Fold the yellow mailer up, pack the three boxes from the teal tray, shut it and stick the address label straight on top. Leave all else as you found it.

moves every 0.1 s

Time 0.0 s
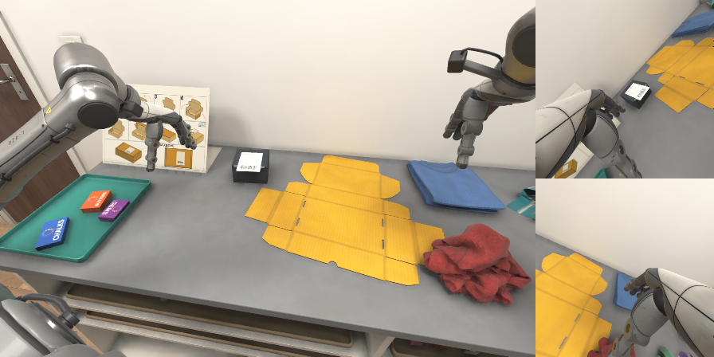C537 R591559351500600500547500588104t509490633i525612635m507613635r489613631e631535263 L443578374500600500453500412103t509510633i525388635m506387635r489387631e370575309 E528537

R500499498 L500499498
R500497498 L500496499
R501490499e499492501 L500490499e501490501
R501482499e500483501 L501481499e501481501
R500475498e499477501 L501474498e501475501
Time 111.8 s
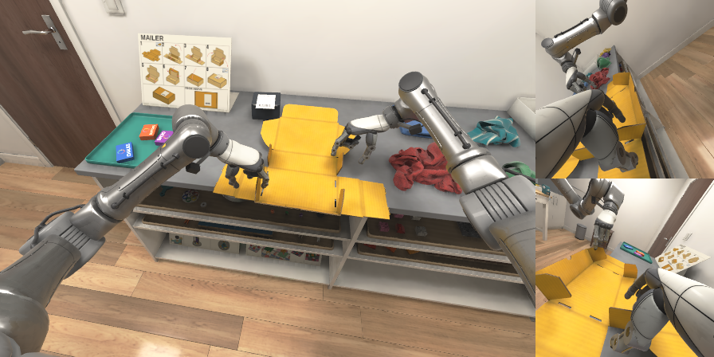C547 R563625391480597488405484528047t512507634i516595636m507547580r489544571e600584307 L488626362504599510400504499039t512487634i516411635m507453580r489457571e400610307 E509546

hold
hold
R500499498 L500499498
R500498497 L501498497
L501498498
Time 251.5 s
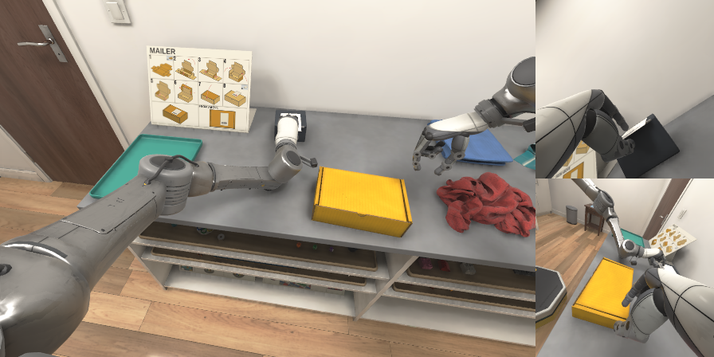C547 R601607358495598480408504540016t515528634i516574635m507547580r489543571e640564275 L521628432505559581497581441009t516468634i517431635m507453580r489456571e446592331 E509546

L499500499
hold
Lt500497500i500504500
Lt501496500i500506500
Li500506500
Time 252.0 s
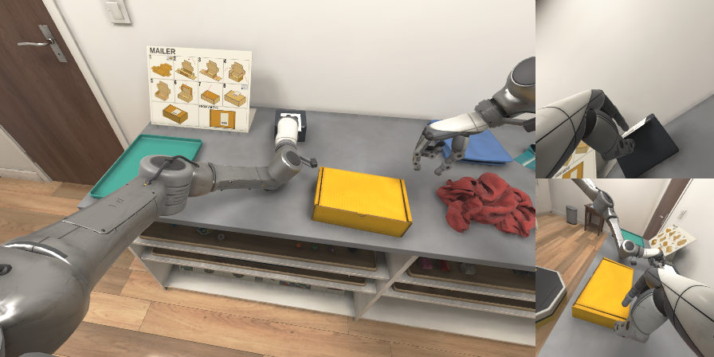C547 R601607358495598480408504540016t515528634i516574635m507547580r489543571e641564275 L521628432505559581497581441006t516466634i517434636m507453580r489456571e446592331 E509546

L499498499t501496500i501506500
Li501506500
Lt501497501i501506500
Lt501497500i501506499
Lt501496500i500502499
Lt501495500
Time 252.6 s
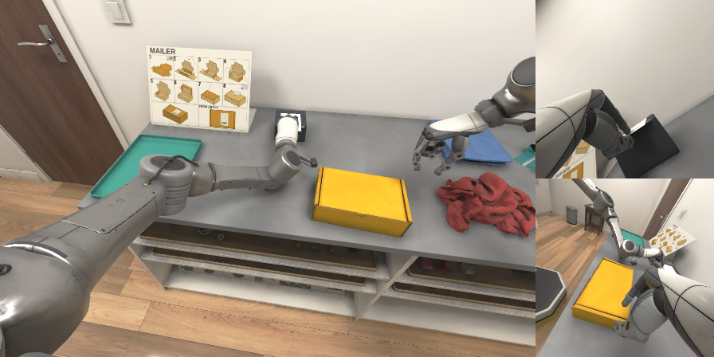C547 R601607358495598480408504540016t515528634i516574635m507547580r489543571e640564275 L521628432505559581497581441000t516462635i518441636m507453580r489456571e446592331 E509546

Lt501494500
Lt501494500
Lt501486495i502513495m500500498r500500499
Lt503474488i505526488m500500496r500500497
Lt504465481i507535480
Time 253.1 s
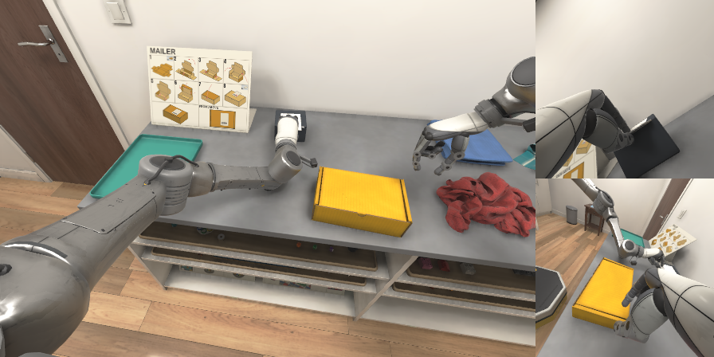C547 R601607359495598480408504540016t515528634i516574635m507547580r489543571e641564276 L521628432505558581497581442000t517457634i518442635m507453578r489456570e446592331 E509546

Lt503468483m500500497r500500497
Lt503470484m500500497r500500497
Lt503471485i507533481m500500497r500500497
Lt503472485m500500497r500500497
Lt503472485m500500497r500499497
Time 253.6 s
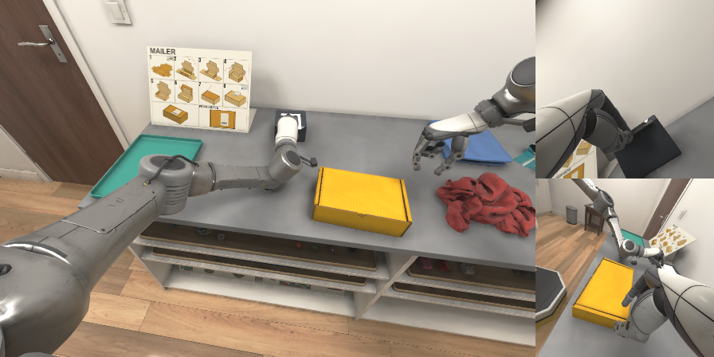C547 R601607359495598480408504540016t515528634i516574635m507547580r489543571e640564276 L520627433505558581497582442000t518454633i518442635m507453574r489456565e447592331 E509546

L499500498t502472485m500500497r500499497
L499495495500501500500t502472485m500500497r500499497
R499498499 L499490492502500500500t502472485m500500497r500499497e496495502
L499485487504500500500t502472486i507534480m500499497
L498480483505500500500t502472486r500499499
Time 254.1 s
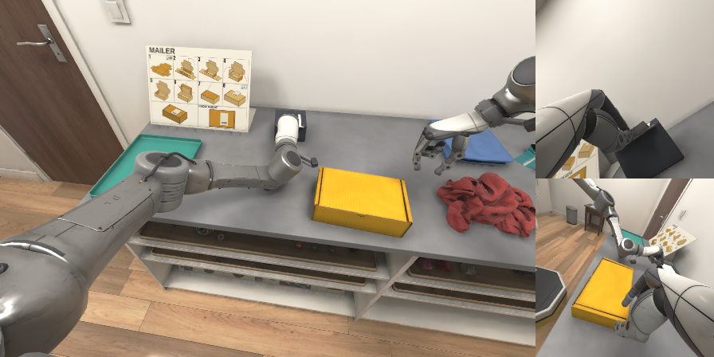C547 R601607358495598480408504540016t515528634i516574635m507547580r489543571e640564275 L520624430505555583497583445000t518454633i518444635m507452569r489454561e444590332 E509546

L498477485505500499500t502473486
L499473487505500499500t502472486
L499469488504500500500t502472486e492488505
L498464487504500500500t502472486e490485506
L498460486503500500500t502472486e489485505
